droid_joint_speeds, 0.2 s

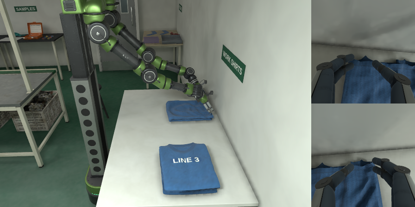R joints -6 39 32 54 -48 53, 785 -94 79, 57 0 -82, 0 -100 0, 42, tips 0 -30 145, 12 29 146, -12 29 146. L joints -7 39 33 53 -47 54, 784 79 80, 58 0 -82, -1 -100 0, 42, tips 0 30 146, 12 -29 147, -12 -29 146. Torso joints 736. Base. Camera 373 -1507 927, 1 87 -49, 100 -2 -3

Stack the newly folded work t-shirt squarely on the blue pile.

[-0.01, -0.36, 0.80, -0.37, -0.37, 0.51, 0.64, 0.000, -0.009, 0.001, 0.000, 0.006, 0.000, 0.000, 0.009, 0.000, 0.00, -0.43, 0.92, -0.35, -0.30, 0.69, 0.64, 0.000, 0.009, 0.000, 0.000, -0.008, 0.000, 0.000, -0.008, 0.000, 0.000, 0.000, 0.000, 0.00]
